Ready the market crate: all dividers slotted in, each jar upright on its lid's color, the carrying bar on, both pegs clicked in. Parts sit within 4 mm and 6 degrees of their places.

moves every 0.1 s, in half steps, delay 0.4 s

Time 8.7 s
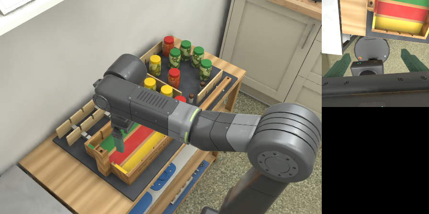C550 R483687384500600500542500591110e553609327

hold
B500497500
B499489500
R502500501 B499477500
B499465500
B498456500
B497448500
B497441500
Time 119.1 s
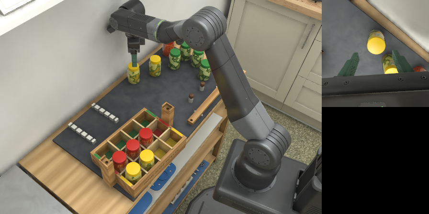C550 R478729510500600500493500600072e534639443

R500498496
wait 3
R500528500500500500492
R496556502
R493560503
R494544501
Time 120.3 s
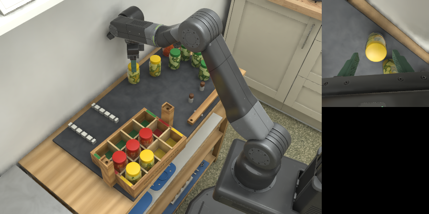C550 R476738510500600500493500600065e532642445

R501498498500500500460
R501498498500500500460
R501498498500500500490
R501498498500500500490
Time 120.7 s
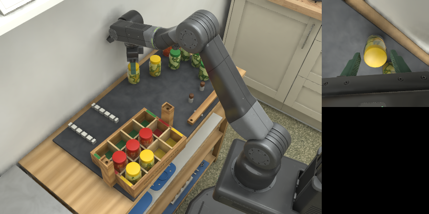C550 R476741511500600500493500600064e531643446

R501498498500500500490
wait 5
R502476497
R503450495
R503418495
R505400489
R510408461
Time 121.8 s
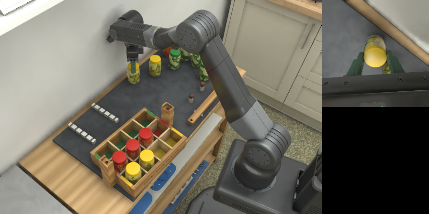C550 R476741511500600500493500600047e530644446

R518430429
R526456405
R528474397
R530484394
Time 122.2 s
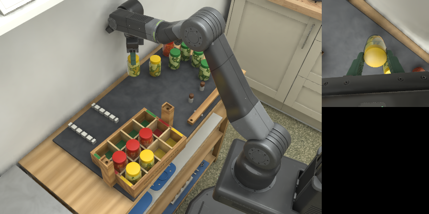C550 R476726510500600500493500600047e534638443

R530484394
R530484394
R530484394
R532484395
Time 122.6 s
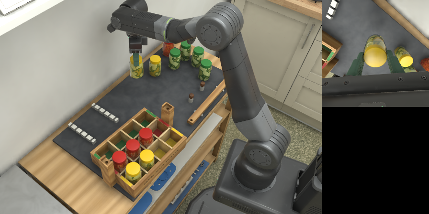C550 R481716492500600500493500600047e543627430

R531482397
R529482396
R530484394
R530484394
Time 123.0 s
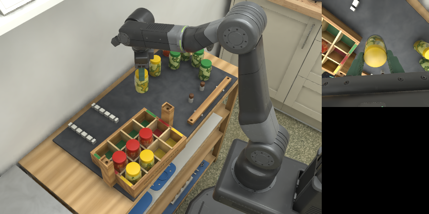C550 R488713469500600500493500600047e555618416

R530484394
R529488396
R529494396
R528508397
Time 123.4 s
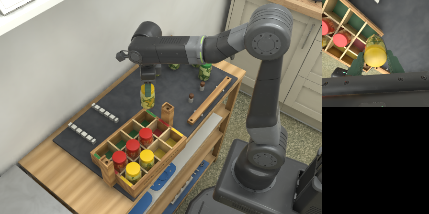C550 R494710446500600500493500600047e567612405

R528524405
R520540433
R510546464
R501532487
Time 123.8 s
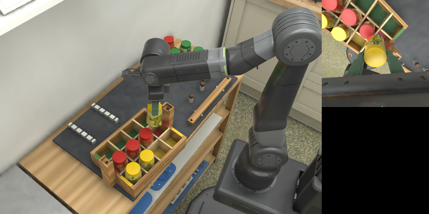C550 R500708424500600500493500600047e580610398

hold
hold
hold
hold
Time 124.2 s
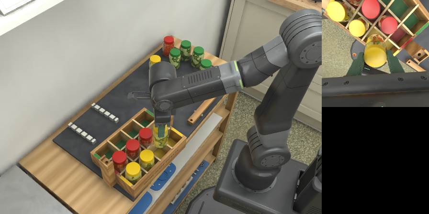C550 R505716409500600500493500600047e583610396

hold
R501498503
hold
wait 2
R502524501
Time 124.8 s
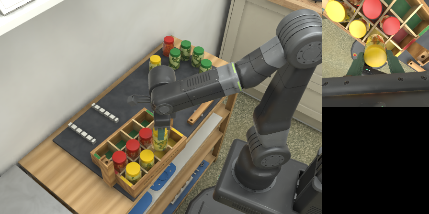C550 R505718409500600500493500600047e582610396

R503552499
R501570498
R500570500
R502562501
R502548501
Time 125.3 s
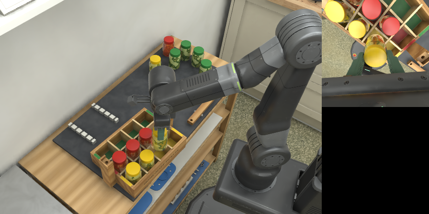C550 R505722409500600500493500600047e578610396

R503526499
R500508500500500500512
hold
hold
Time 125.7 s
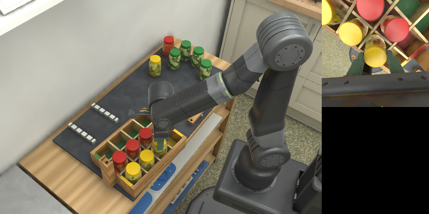C550 R505735409500600500493500600047e569612396

hold
hold
hold
hold
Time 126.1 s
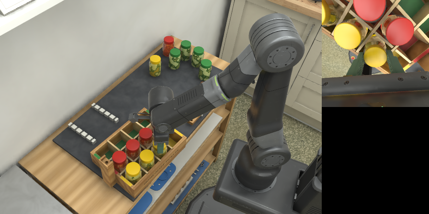C550 R505738409500600500493500600047e566612396

hold
R502464501
R502426504500500500513
R503406518
R501408536
R499428563500500500500
